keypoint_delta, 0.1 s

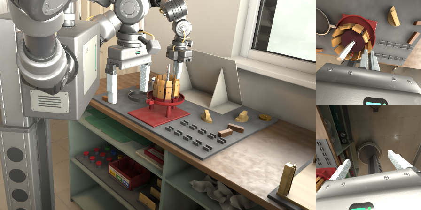R -53 270 735, 1 100 0, -59 0 -81, 110. L 114 384 1306, 0 100 0, 66 -1 -75, 5. Base. Camera 598, 3 38 93, 100 -8 0

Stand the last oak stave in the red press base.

R501501499 L498507504497501507503501498 B500500500
